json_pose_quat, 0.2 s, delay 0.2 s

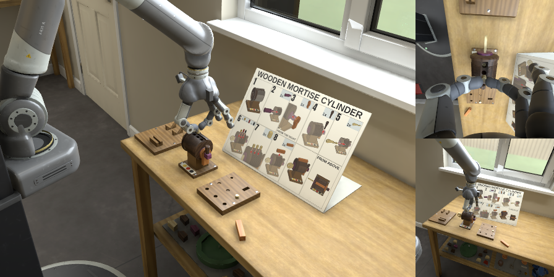R 466 -256 944, 0 0 -100, 97 -22 0, 3, tips 0 -16 158, 30 100 174, 0 11 160, -30 100 173. Camera -364 -1014 1597, 64 56 -52, 66 -75 0
{"arm": {"position": [0.466, -0.256, 0.944], "rotation": [0.001, 0.782, 0.623, -0.002], "gripper": 0.003, "thumb": [0.000, -0.016, 0.158], "index": [0.030, 0.100, 0.174], "middle": [0.000, 0.011, 0.160], "ring": [-0.030, 0.100, 0.173]}}

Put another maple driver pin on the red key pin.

{"arm": {"position": [0.467, -0.254, 0.934], "rotation": [0.013, 0.782, 0.623, 0.008], "gripper": 0.000, "thumb": [0.000, -0.013, 0.156], "middle": [0.000, 0.006, 0.158], "ring": [-0.030, 0.101, 0.173]}}
